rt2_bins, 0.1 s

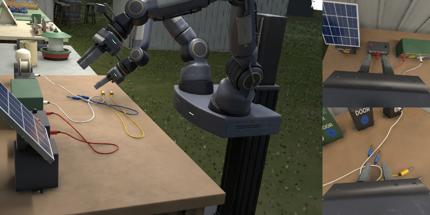R 485 -257 69, 69 -33 -64, -43 -90 0, 30. L 646 217 268, 71 0 -71, 0 -100 0, 30. Base. Camera 858 1315 502, -38 -87 -30, -92 37 9

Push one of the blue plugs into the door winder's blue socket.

0 132 127 126 128 128 119 187 128 128 128 128 128 128 187 128 128 128
